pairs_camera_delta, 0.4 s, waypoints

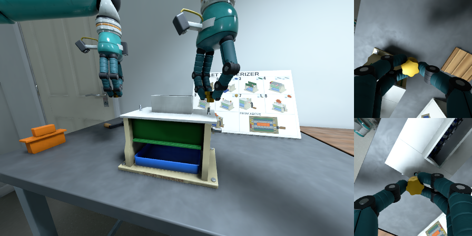R 74 -54 251, 0 97 23, -37 -21 90, 14, tips 0 -16 144, 12 15 146, -12 15 146. L -182 -81 357, 0 97 25, -15 -24 96, 12, tips 0 14 144, 12 -17 146, -12 -12 146. Base. Head 29 14. Camera 186, 0 -97 -24

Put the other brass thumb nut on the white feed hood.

R: position x=-1 y=-1 z=+1 rotation rx=+0.5 ry=-0.3 rz=+0.1 grip=-14 thumb thumb_x=+0 thumb_y=+22 thumb_z=-11 index index_x=+0 index_y=-18 index_z=-8 middle middle_x=+0 middle_y=-20 middle_z=-9 | L: position x=+71 y=+10 z=-48 rotation rx=-0.2 ry=-10.9 rz=-3.0 grip=-12 thumb thumb_x=+0 thumb_y=-23 thumb_z=-12 index index_x=+0 index_y=+24 index_z=-11 middle middle_x=+0 middle_y=+16 middle_z=-7 | base forward=+0 left=+0 turn_left=+0.0
